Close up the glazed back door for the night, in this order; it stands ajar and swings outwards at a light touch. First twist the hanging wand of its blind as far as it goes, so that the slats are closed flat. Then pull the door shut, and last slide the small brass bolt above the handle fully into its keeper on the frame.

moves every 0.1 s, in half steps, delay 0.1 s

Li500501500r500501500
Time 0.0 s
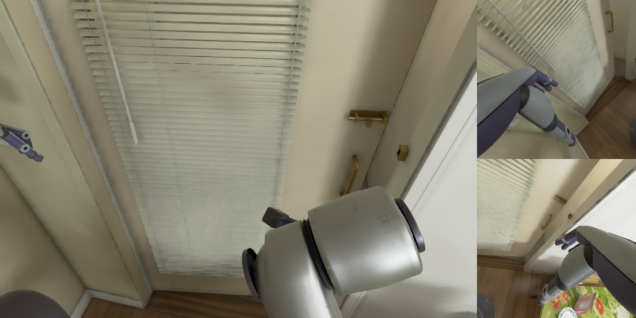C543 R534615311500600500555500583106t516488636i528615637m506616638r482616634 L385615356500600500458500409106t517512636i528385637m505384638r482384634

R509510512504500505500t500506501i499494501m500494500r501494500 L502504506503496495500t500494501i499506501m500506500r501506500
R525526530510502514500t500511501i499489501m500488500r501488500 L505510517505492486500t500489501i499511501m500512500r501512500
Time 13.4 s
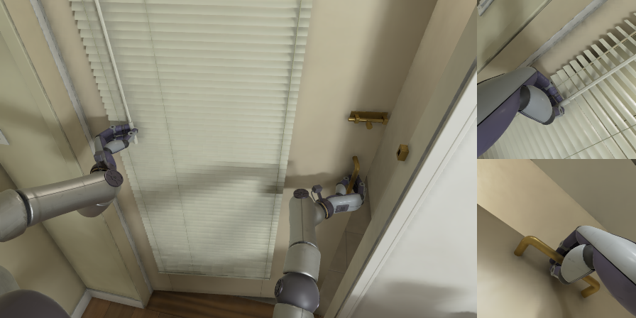C543 R590696433537500593593500463000t515542634i523560638m505555638r488555634 L417650435559500581581501441007t517460636i524436637m505436637r487437634

Rt504527487i499484492m500491495
Rt502517493i499490496m500493497r500496500 L502500499500498500500
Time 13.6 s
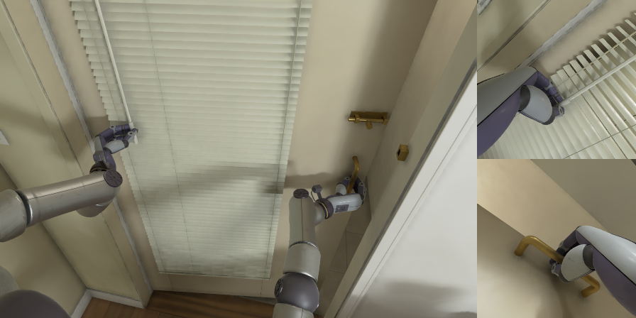C543 R590696433537500593593500463000t516548633i523556636m505554637r488556634 L417650435559500581581500441007t517460636i524436637m506436637r487437634

Rt501508496i500494498m500496498
Rt500500499i500499500m500498500 L500500500
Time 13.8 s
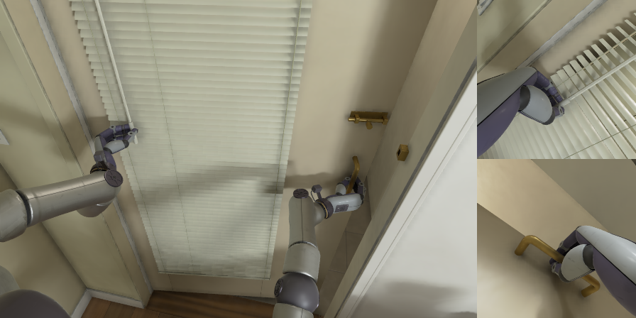C543 R590696433537500593593500463000t516548633i523557636m506554637r488554634 L417650435558500581581500442007t517460636i524436637m506436637r487437634

Rt499493501i500503501m500501500 Lt501488496i500506498m500504498r500502499
Rt499494502i500503501 L499500498t500499500i500499500m500499500r500499500
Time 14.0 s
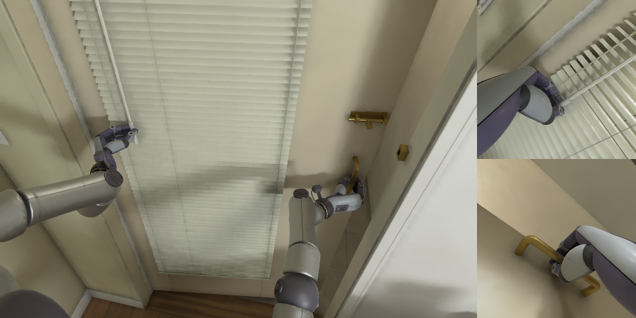C543 R590696433537500593593500463000t516546633i523557637m506554638r488552634 L417650435558500581581501442007t517460636i524436637m505436637r487437634

Rm500502500r500504500 L501500496499496498500t500501500
Rt501504499i500498499m500499499 L503500495500492500500t500501500i500499500m500499500r500499500
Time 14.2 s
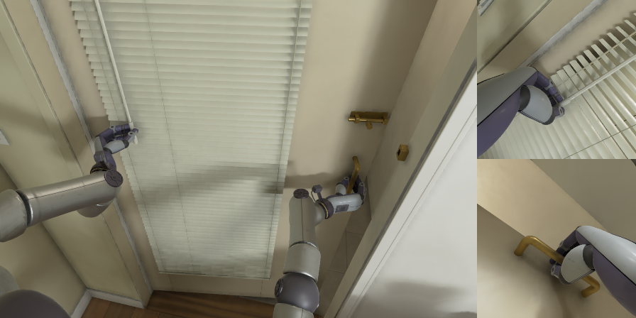C543 R590696433537500593593500463000t515542634i523559637m506555637r488552634 L417650434558500581581500442010t517461636i524435637m506435638r487435634

Rt503518494i499490496m500495498 L503500495500482500500t500502500i500499500m500499500r500498500
Rt504528487i499484492m500491495 L505500495500472500500t500503500i500499500m500498500r500498500
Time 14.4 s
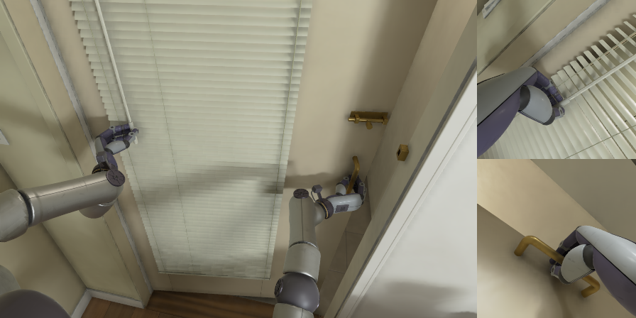C543 R590696433537500593593500463000t515544634i523558637m505555637r488556634 L417650434555500584584500445011t517461636i524434638m506433638r487434634

Rt503522490i499487494m500493496 L507500496500464500500i500498500
Rt502513495i499492497m500494498r500496500 L508500498500462500500m500499499
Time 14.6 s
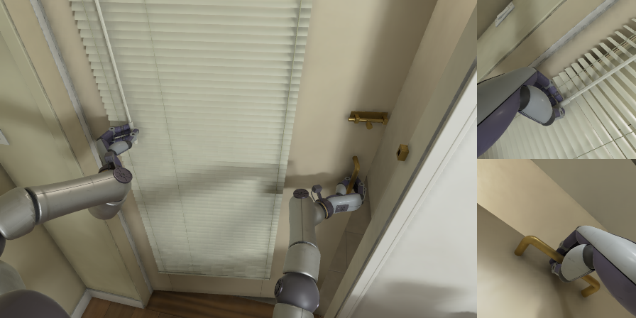C543 R590696433537500593593500463000t516548633i523556636m505554637r488556634 L418650434544500590590500456014t517463636i524433638m505432638r487433634

Rt501505498i500497499m500497499 L508500500500462500500t500502500r500497500
Rt500497501i500502501m500499500 L508500500500462500500m500499500
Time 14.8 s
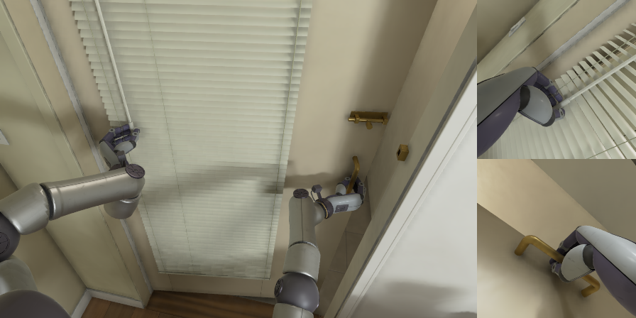C543 R590696433537500593593500463000t516548633i523557637m505554637r488554634 L418650434531500595595500469016t516464636i524432638m505432637r487432634

Rt500494501i500504501m500501500 L510500499500460500500
L508500500500460500500
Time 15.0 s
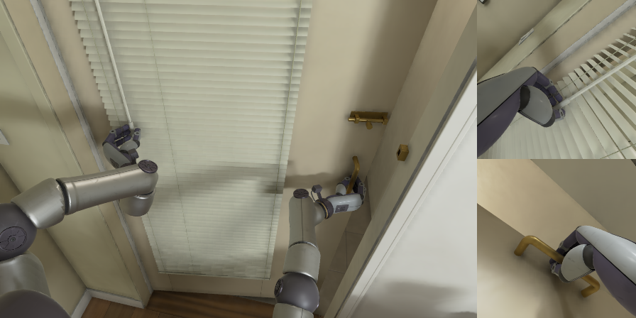C543 R590696433537500593593500463000t516546634i523558637m505554638r488552634 L418650434517500599599500483017t516465636i524432638m505431637r487430634

Ri500501500m500501500r500504500 L506500500500462500500t500501500
Rt501510497i499493498m500497498 L507500502500462500500i500499500
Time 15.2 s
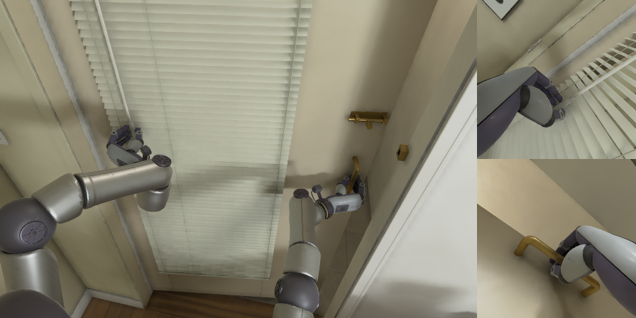C543 R590696433537500593593500463000t516542634i523560638m506555638r488552634 L418650433502500600600500498018t516465636i524432638m506431638r487430634

Rt503523491i499486494m500493496 L507500502502462499500
Rt503527487i499484492m500492495 L509500504502462499500
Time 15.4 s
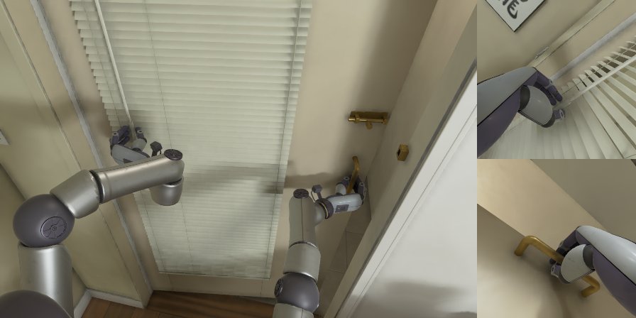C543 R590696433537500593593500463000t516546634i523557637m506554637r488556634 L418650434487500599599500513018t516466636i524431638m505431638r487430634

Rt502517492i499490495m500493497r500498500 L507498504500462500500
Rt501508497i500495498m500496499r500496500 L507500504500462500500
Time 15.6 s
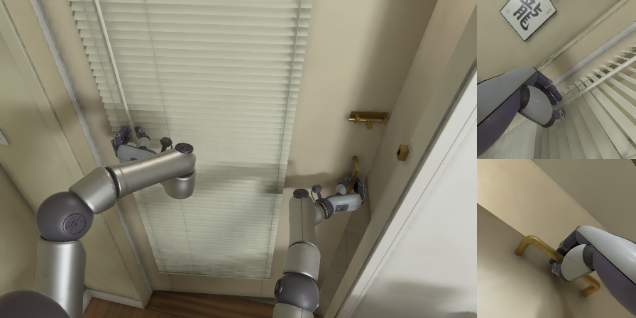C543 R590696433537500593593500463000t516549633i523556636m506554637r488556634 L419650434473500596596500527019t516466636i524431638m505431638r487430634

Rt501500500i500499500m500498500 L505500503500472500500
Rt499493502i500503501m500501500 L503500503500486500500
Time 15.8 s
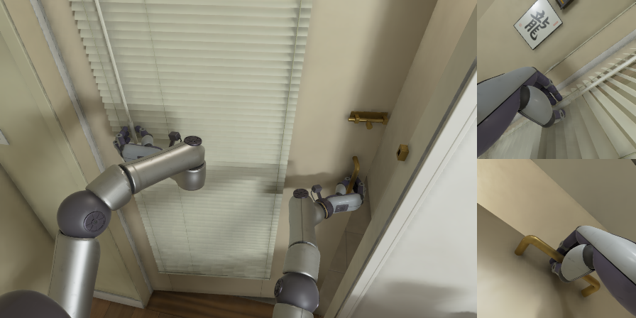C543 R590696433537500593593500463000t516548633i523557637m506554638r488553634 L419650434460500592592500540019t516466636i524431638m505431638r487430634

Ri500503501
Ri500502501m500501500r500504500
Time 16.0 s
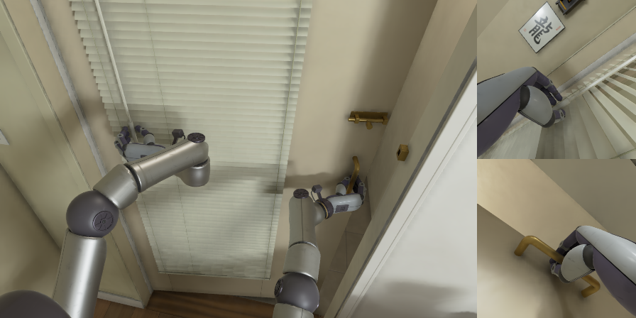C543 R590696433537500593593500463000t516545634i523559637m505554638r488552634 L419650434457501590590500543019t516466636i524431638m506431638r487430634

Rt500503499i500498499m500499499 L500500500
Rt502517494i499489496m500495498 Lt500497500i500504500m500505500r501506500
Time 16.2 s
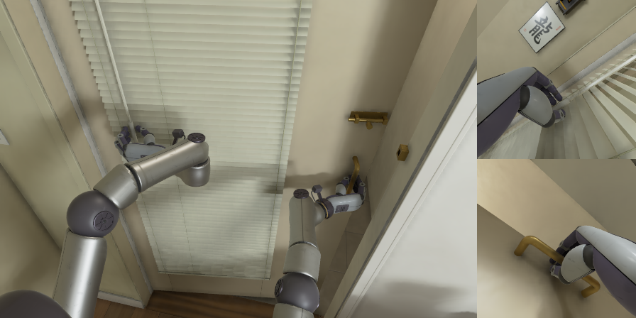C543 R590696433537500593593500463000t515542635i523560638m505555637r488554634 L419650434457500590590500543019t516466636i524431638m505431638r487430634

Rt504528487i499483492m500492495 L501500502
Rt503522490i499487494m500493496 L501500504500502500500t500497501i500504500m500505500r501506500
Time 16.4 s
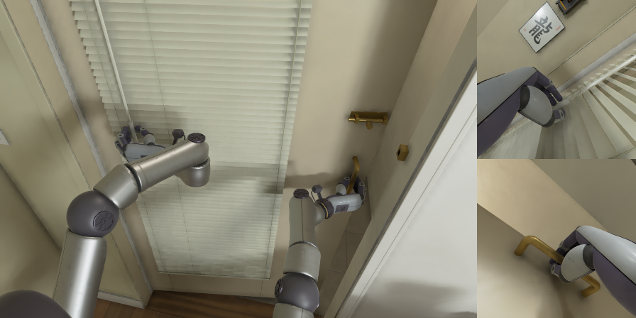C543 R590696433537500593593500463000t516547634i523556636m505554637r488556634 L419650434457500590590500543015t516465636i524433638m505433638r487433634

Rt502513494i499493496m500494497r500496499 Lt500497501i500504500m500503500
Rt501504498i500497499m500497499 L498500501500506500500t500497500m500500499
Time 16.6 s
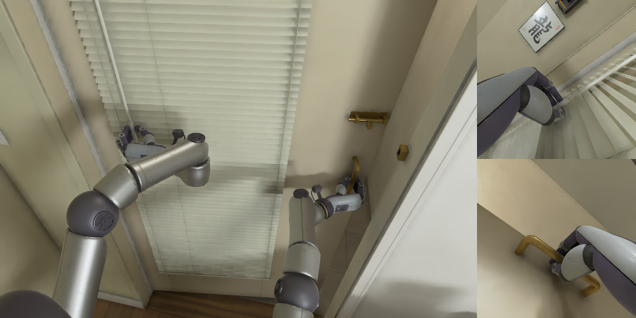C543 R590696433537500593593500463000t515548633i523556636m505554637r488556634 L419650434458500591591500542012t516463637i524435638m505435638r487436634

Rt500497501i500502501m500499500r500497500 L498500501502510499500t501495498i500502499m500502499r500502499
Rt500493502i500504502m500501501 L498500501502518499500t502485495i499508497m500506498r500504498
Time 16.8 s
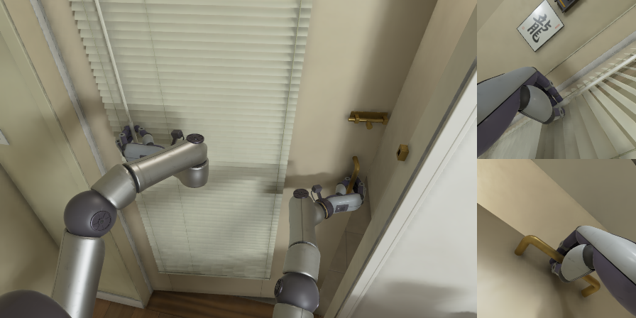C543 R590696433537500593593500463000t516547633i523557636m506554637r488553633 L419650434460500592592500540010t516462637i524436638m506435638r487436634

Ri500503501r500504500 L496500499500528500500t503476490i499513495m500509497r500505498
Rt499497501i500501500m500501500 L493500498500536500500t503475490i499514494m500509496
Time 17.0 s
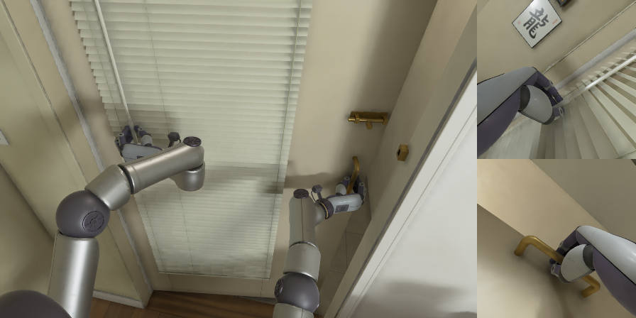C543 R590696433537500593593500463000t516543634i523559638m505555638r488553634 L419650434468500595595500532008t517460636i524436637m506436638r487436634

Rt501511496i499493497m500497498 L493500498500538500500
Rt503523490i499486494m500493496 L493500498500538500500t502477491i499513495
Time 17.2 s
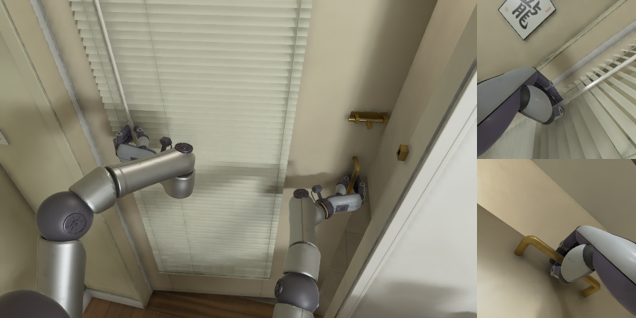C543 R590696433537500593593500463000t515542635i523560637m505555638r488556634 L418650434481500598598500519007t517460636i523437637m506437638r487437634

Rt504527487i499484493m500491495 L493500498500538500500t502478491i499512495
Rt502517493i499490496m500494497 L494500500499538498500t502479492i499511496m500507497
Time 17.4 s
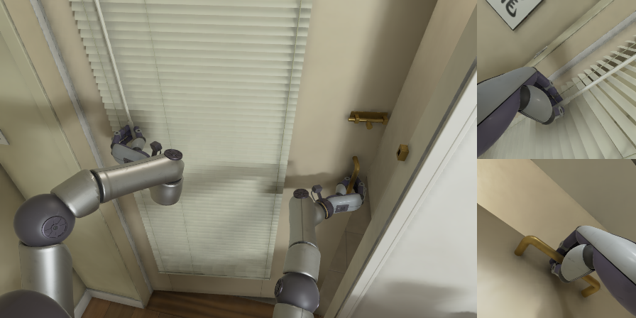C543 R590696433537500593593500463000t516548633i523556636m506554637r488557633 L418650434496499600600500504007t517460636i523437637m505437638r487437634

Rt501508497i500495498m500496498r500496500 L494500500499538498500t502480492
Rt500500499i500499500m500498500 L494500500500538500500
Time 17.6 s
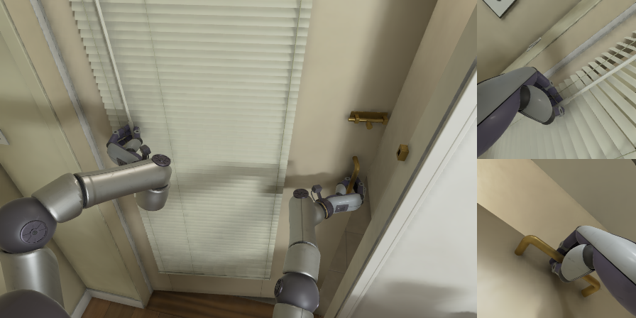C543 R590696433537500593593500463000t516548633i523556637m505554637r488557633 L418650435510500599599500490007t517460636i523437637m505437638r487437634

Rt500493501i500504501m500501500 L494500500500536500500t502481493i499510496
L494500502500536500500
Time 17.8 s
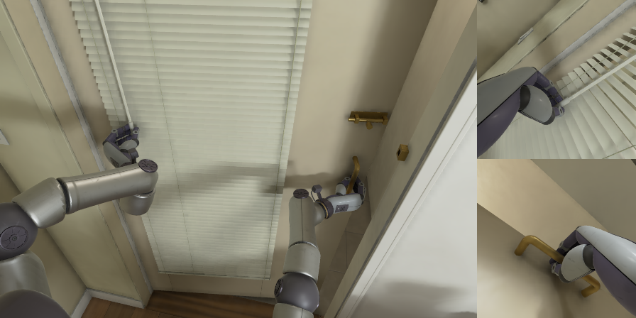C543 R590696433537500593593500463000t516546633i523557637m505554638r488553634 L418650435524499597597500476007t517460636i524437637m505436638r487437634

Rt499496502r500504500 L492500502500538500500
Rt501510498i499494498m500497499 L492500502499538498500t501482493
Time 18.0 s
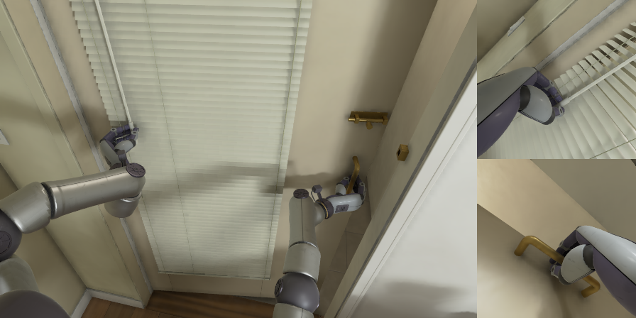C543 R590696433537500593593500463000t516542634i523560637m506555637r488553633 L418650435537499593593501463007t517460636i524437637m506436638r487437634

Rt503523491i499486494m500493496r500503500 L493498504499538498500t501483493
Rt504527487i499483492m500492495 L496500501498528501500
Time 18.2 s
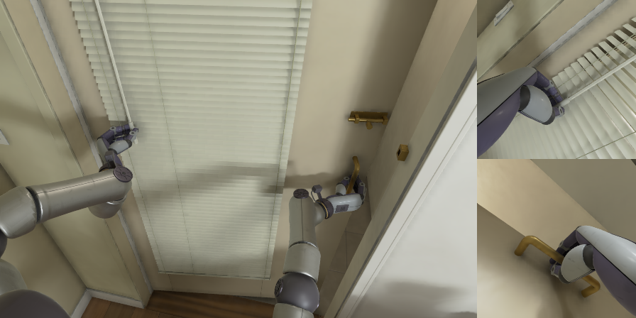C543 R590696433537500593593500463000t516546634i523557637m505554637r488556633 L418650435551499586586500449007t517460636i524437637m506436638r487437634

Rt502517492i499490496m500493497r500498500 Lt502482493
Rt501508496i500495498m500496498r500496500 Lt502480492i499511495
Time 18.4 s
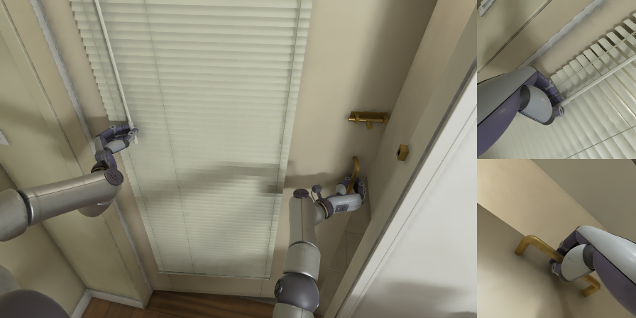C543 R590696433537500593593500463000t516548633i523556636m505554637r488556634 L417650435558500581581500442007t517460636i524437637m506436638r487437634

Rt500500499i500499500m500498500 Lt502479492i499512495m500508496
Rt499493502i500504501m500501500 L500500500t502478492i499513495m500509496
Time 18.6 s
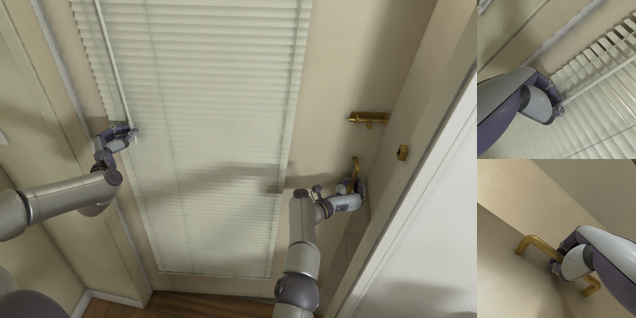C543 R590696433537500593593500463000t516547633i523557637m506554637r488554634 L417650435558500581581500442007t517460636i524437637m505436638r487436634

Rm500502501r500503500 L499500498t501489496i499507498m500505498r500503499
Rm500502500 Lt500500499i500500501m500499500r500499500
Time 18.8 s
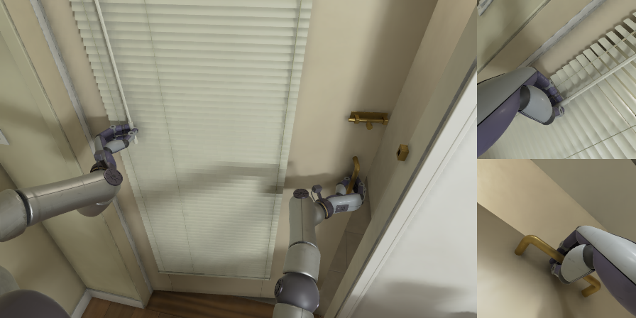C543 R590696433537500593593500463000t516544634i523559637m505554637r488553634 L417650435558500581581500442007t517460636i524437637m505436638r487437634

Rt500503499i500497499m500499499 L501500496t500501500i500499500
Rt502516494i499489496m500495497 L500500494500494500500t500502500i500499500m500499500r500499500
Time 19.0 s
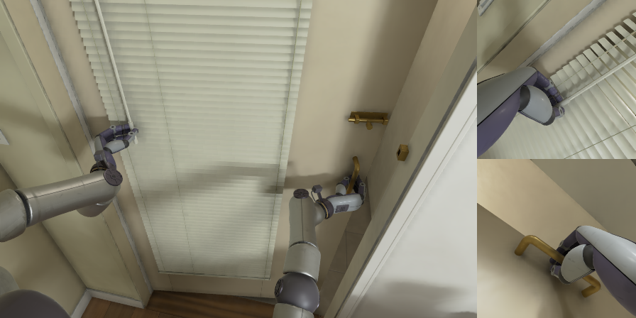C543 R590696433537500593593500463000t515543634i523560638m505556638r488556634 L417650435558500581581500442010t517461636i524435638m506435638r487435634

Rt504527487i499483492m500491495 L503500495502484499500t500502500i500499499m500499499r500498500
Rt503522490i499487494m500492496 L505498496502472499500t500503500i500499499m500498499
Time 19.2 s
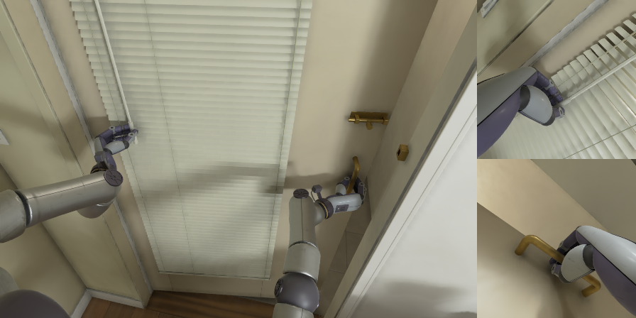C543 R590696433537500593593500463000t515547633i523556636m505555637r488556634 L417650434556500583583500444012t517462636i524433638m505433639r487434634

Rt502512495i499493497m500495498 L508498498499464498500t500502500i500499499
Rt501504499i500497499m500497499r500496500 L508498498500460500500
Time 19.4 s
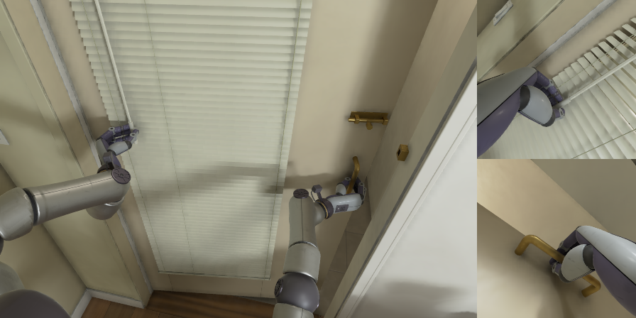C543 R590696433537500593593500463000t515549633i523556636m505555637r488556634 L418650434546500589589500454014t517463636i524433637m506432638r487433634

Rt501496501i500502501m500499500 L508500500500460500500m500499500r500498499
Rt500493502i500504502m500500501 L508500500500462500500t500501501i500500501m500499500r500497499
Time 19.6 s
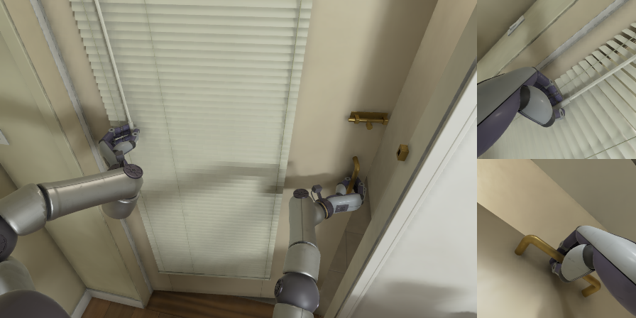C543 R590696433537500593593500463000t515547633i523557637m506555638r488554634 L418650433532500595595500468015t517464636i524432637m506432638r487433634

Ri500503501m500501500r500503500 L508500500500462500500t500502501i500499501
L506500500500462500500
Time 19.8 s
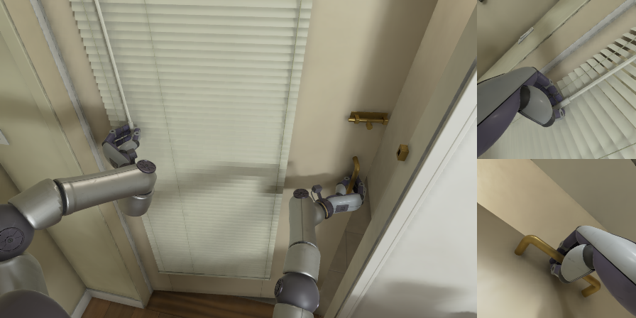C543 R590696433537500593593500463000t516543634i523559638m506555638r488553634 L418650433518500598598500482017t516465636i524432638m506431638r487431634

Rt501510497i499493497m500497498 L507500502500462500500
Rt503522491i499486494m500493496 L509500504502462499500t500501500
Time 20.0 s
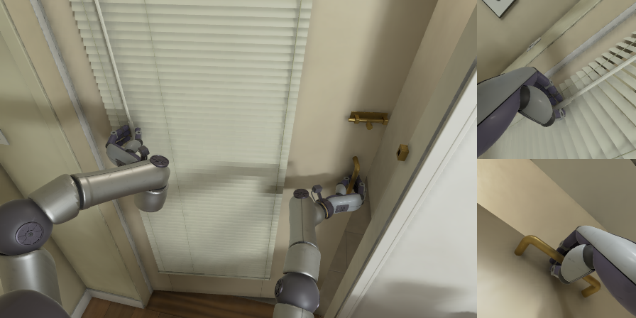C543 R590696433537500593593500463000t516543634i523560638m506556638r488556634 L418650433504500600600500496018t516465637i524432638m506431638r487430634

Rt503527487i499484492m500491495 L507500504502470499500
Rt502517492i499490495m500494496 L502500501500486500500
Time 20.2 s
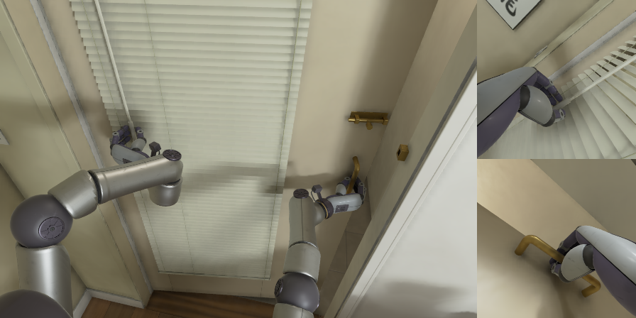C543 R590696433537500593593500463000t516548633i523557637m506554637r488556634 L419650434490500600600500510018t516466637i524432638m506431638r487430634

Rt501508496i500494497m500496498r500496500
Rt501500500i500499500m500498500
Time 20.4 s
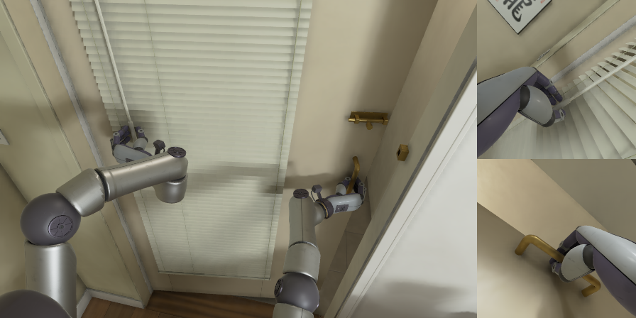C543 R590696433537500593593500463000t516549633i523557636m505554637r488556634 L418650434487500599599500513019t516466637i524432638m506431638r487430634

Rt500493502i500503502m500500501 Li500499500
Rm500501501r500503500 Lt500495500i500505500m500505500r500504500
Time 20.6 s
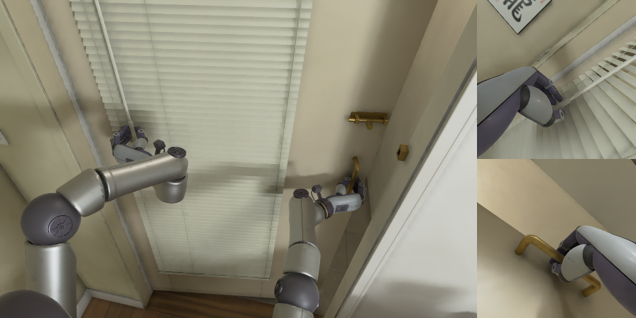C543 R590696433537500593593500463000t516547633i523558637m506555638r488553634 L418650434487500599599500513019t516466637i524432638m505431638r487430634

Rt499495501m500501500 L499500502
Rt499494502i500500501m500502501 L499500504i500505500m500505500r500504500
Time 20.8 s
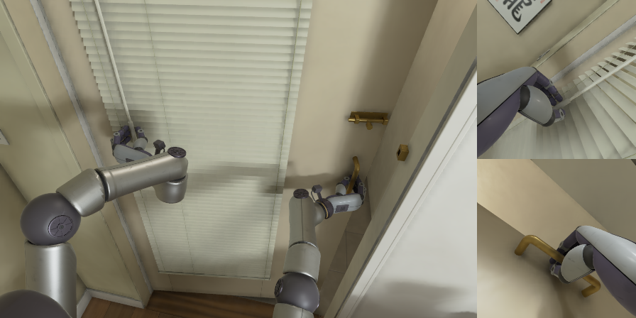C543 R590696433537500593593500463000t516543634i523560638m505555638r488554634 L418650434487500599599500513014t516464637i524434638m506433638r487432634

Rt499497502i500497500m500501500 L499500502t501500500i500501500m500500499r500504500
Rt500498502 L498500501500504500500t501489496i500506497m500503498r501506500
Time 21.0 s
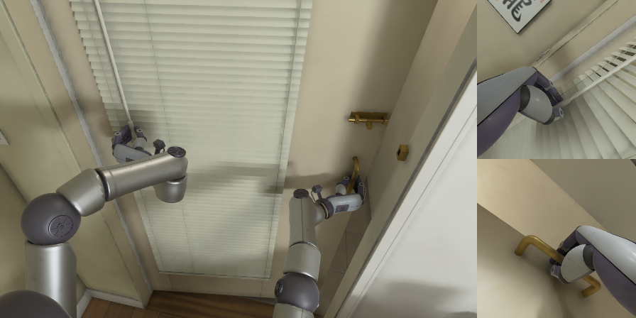C543 R590696433537500593593500463000t516542635i523560639m506556638r488556634 L418650434487500599599500513010t516463637i524436638m506435638r487434634

Rt500500501 L498500501500508500500t502477491i499513495m500506497
Rt500501501i500499500 L496500501500516500500t503472488i499516494m500508497r500504498
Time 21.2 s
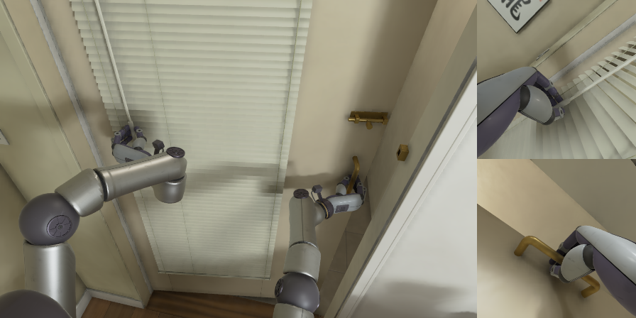C543 R590696433537500593593500463000t515541636i523557638m506556638r488556634 L418650434489500599599500511008t517461636i523437637m506436637r487437634

Rt501502501i500499500 L494500500500526500500t503471487i499516493m500508496r500506498
Rt501503501 L492500500502534499500t503470487i499517493
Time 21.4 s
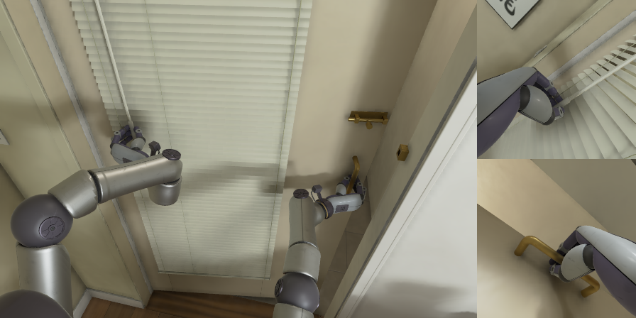C543 R590696433537500593593500463000t516542636i523557638m505556638r488556634 L418650434496500600600500504007t517460636i523438637m505437637r487437634

Rt501504500 L492500500500538500500t503471487i499516493r500505498
Rt502511496i499491497m500496498r500496500 L492500500500538500500t503472488i499515494m500507497
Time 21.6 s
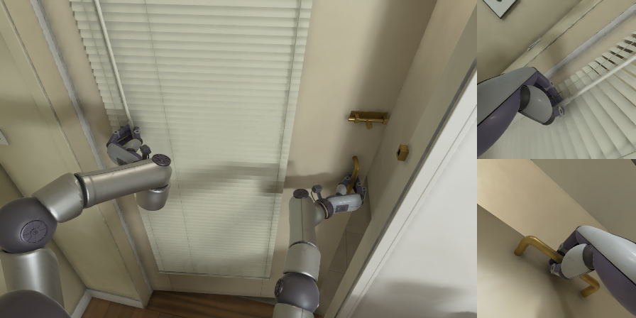C543 R590696433537500593593500463000t516544637i523557639m506556638r488556634 L418650435510500600600500490007t517461636i523438637m506437637r487438634

Rt503523490i499484493m500492496 L494500500500538500500t503474489i499514494
Rt504525488i499482492m500491495 L494500500499538498500t503476490i499513495m500506498r500504498
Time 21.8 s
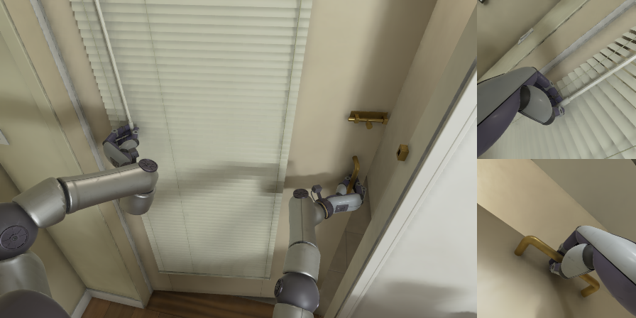C543 R590696433537500593593500463000t516545636i523556638m506555638r488554634 L418650435524500597597500476007t517460636i523438637m505437637r487437634

Rt505530485i498480490m500491495 L494500500499538498500t502477491i499512495
L494500502500538500500t502478492m500505498r500503499
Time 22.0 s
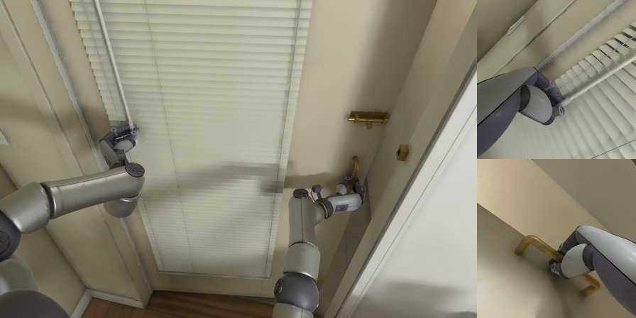C543 R590696433537500593593500463000t516547636i523555638m505554637r488552634 L418650435538500593593500462007t517461636i523438637m505437637r487437633

L494498502500538500500t502479492i499511496
L496500501500528500500t502480492i499510496m500504498r500502499
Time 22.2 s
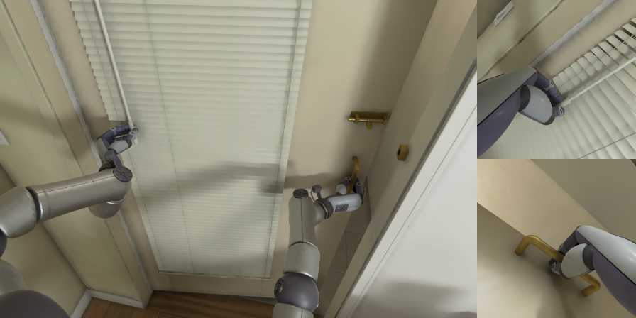C543 R590696433537500593593500463000t515547636i523555638m506554637r488552634 L417650435550500586586500450007t517461636i523438637m506437637r487438633

L499500498500514500500t502480493i499509497
Lt502481493
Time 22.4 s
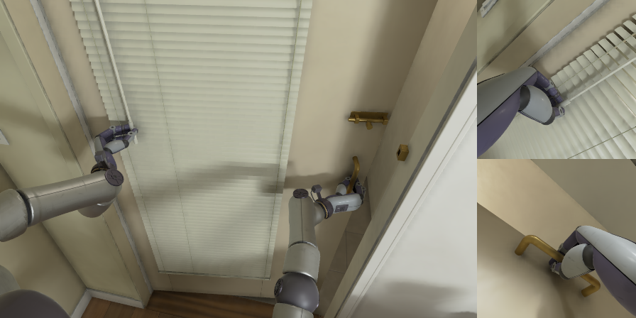C543 R590696433537500593593500463000t515547636i523555638m506554637r488552634 L417650435558500582582500442007t517461636i523438637m505437637r487438633

hold
Lt501482493r500502499
Lt500491497i500505498m500502499r500501500
Lt500501500i500501500m500501500r500501500
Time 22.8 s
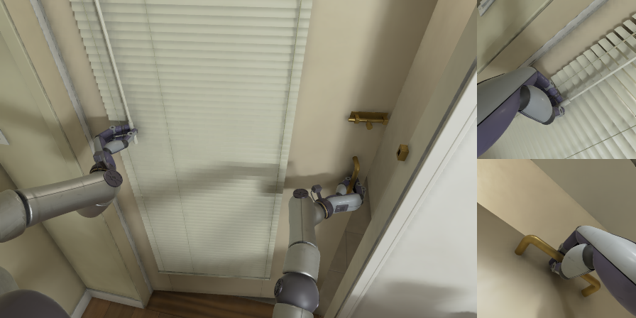C543 R590696433537500593593500463000t515547635i523555638m506554637r488552634 L417650434558500581581500442009t517461636i524436638m506436637r487437633

Li500499500m500499500r500499500
L502500501t500502500i500499500m500498500r500498500
Lt500502500i500498500m500498500r500497500
Lt500503500i500498500m500497500r500497500
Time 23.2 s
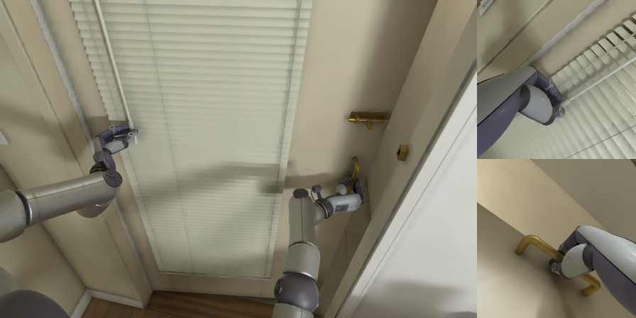C543 R590696433537500593593500463000t515547636i523555638m505554637r488552634 L417650434558500581581500442011t517462636i524435638m506435637r487436633

Lt500505500i500495500m500495500r500495500
Rm500491495 Lm500496500r500495500
